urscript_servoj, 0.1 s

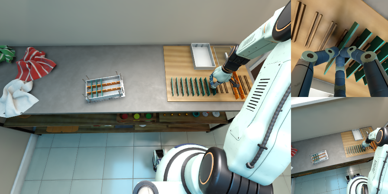R joints 25 42 104 4 29 -118, 439 -211 48, -1 0 -100, 1 100 0, 1, tips 0 -10 146, 7 5 145, -5 5 145. Torso joints 308. Base. Camera 32 209 739, 43 -1 -90, -1 -100 0
servoj([0.4313, 0.7361, 1.8160, 0.0736, 0.5110, -2.0564])
rq_move(254)
set_thumb([0.000, -0.010, 0.146])
set_index([0.007, 0.005, 0.145])
set_middle([-0.005, 0.005, 0.145])
set_torso([0.308])
set_base([0.000, 0.000, 0.0000])

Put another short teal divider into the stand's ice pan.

servoj([0.4199, 0.6492, 1.8388, 0.0639, 0.5747, -2.0342])
rq_move(200)
set_thumb([0.000, 0.018, 0.127])
set_index([-0.023, -0.013, 0.117])
set_middle([0.024, -0.014, 0.116])
